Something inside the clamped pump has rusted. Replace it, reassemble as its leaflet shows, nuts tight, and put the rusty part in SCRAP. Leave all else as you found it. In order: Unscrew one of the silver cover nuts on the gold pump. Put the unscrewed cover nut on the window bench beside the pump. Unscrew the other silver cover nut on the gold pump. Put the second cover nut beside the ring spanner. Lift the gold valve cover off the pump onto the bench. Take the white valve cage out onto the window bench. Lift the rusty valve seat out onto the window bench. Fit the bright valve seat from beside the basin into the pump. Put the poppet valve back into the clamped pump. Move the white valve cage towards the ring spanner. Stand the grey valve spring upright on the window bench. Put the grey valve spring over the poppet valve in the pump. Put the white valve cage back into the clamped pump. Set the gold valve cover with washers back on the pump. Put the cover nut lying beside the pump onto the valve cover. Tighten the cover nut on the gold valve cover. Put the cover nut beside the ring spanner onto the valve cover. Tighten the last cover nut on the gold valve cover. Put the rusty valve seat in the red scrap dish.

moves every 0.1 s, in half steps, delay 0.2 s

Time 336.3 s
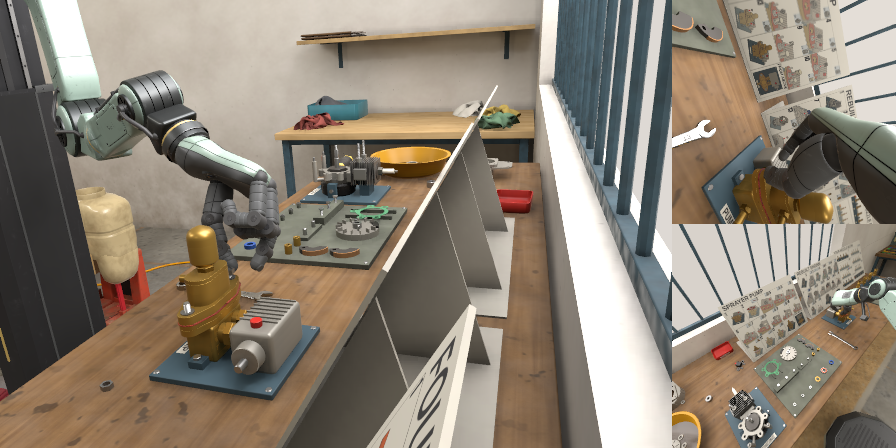C518 R467567411500584445600496494001t535543646i521575650m508552590r487548580e383534504

R493508560t490497501
R533500562t496500500
R555496522t499500500i500494499
R539498459
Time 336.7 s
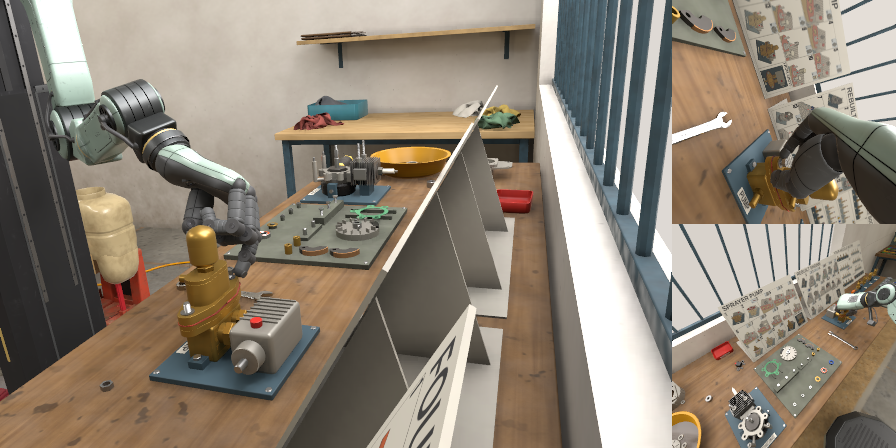C518 R464569416501583444600495494009t518536649i521576650m508553590r487548580e379535511

R504504420t501500500i499500500
R461506436i500501500
R438518468t490501501
R455520513t484493503
